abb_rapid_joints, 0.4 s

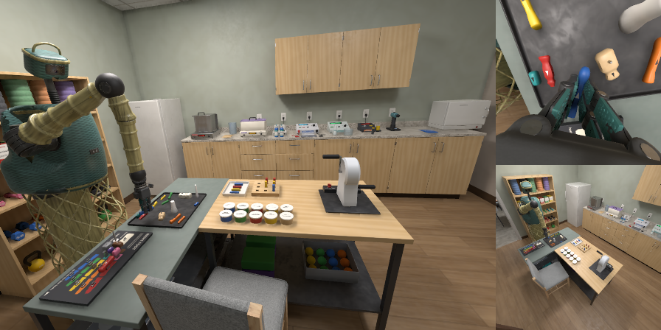R joints 120 -9 17 126 58 12 -105, 496 -53 73, 1 0 -100, 89 -45 1, 13. Torso joints 761. Base. Camera 1313 -1060 712, -16 93 -33, 99 15 -6
MoveAbsJ [120.5,-9.1,16.7,126.3,58.0,11.7,-104.5], vmax, fine, tool0;
g_MoveTo 13.3;
Set_torso [761.0];
Set_base [0.0,0.0,0.0];

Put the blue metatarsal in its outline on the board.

MoveAbsJ [123.0,-2.5,16.6,130.1,62.8,14.0,-98.5], vmax, fine, tool0;
g_MoveTo 0.0;
Set_base [0.1,0.0,0.0];
